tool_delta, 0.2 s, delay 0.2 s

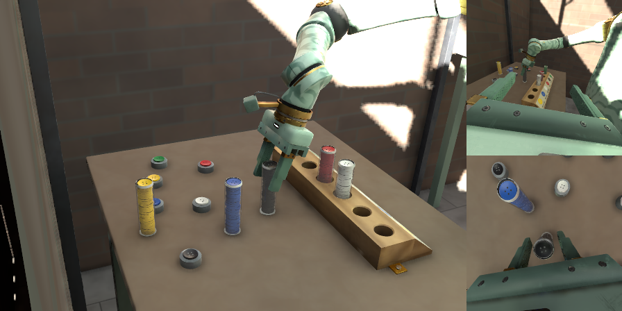R 76 482 828, -30 94 -14, -43 0 90, 52. L 435 293 572, -59 7 80, 80 10 59, 110. Base. Camera 562, 1 46 89, 100 -2 0

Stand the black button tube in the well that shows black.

R501500500499501500469 L500500500
